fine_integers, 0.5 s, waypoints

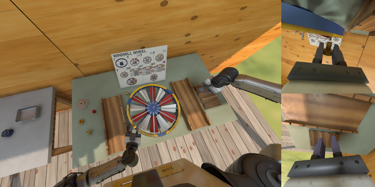R 356 -508 193, 0 1 -100, 95 32 0, 22. L 247 20 117, 85 -30 -43, 33 94 -1, 27. Base. Head -15 69. Camera 214 -14 800, 35 -9 -93, -26 -97 0
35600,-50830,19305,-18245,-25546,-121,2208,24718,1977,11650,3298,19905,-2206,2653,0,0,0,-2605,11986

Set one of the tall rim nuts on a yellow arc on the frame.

35585,-50849,19298,-18247,-25547,-117,2209,24554,2038,11508,3192,19537,-2303,26,1,1,0,-2601,11982
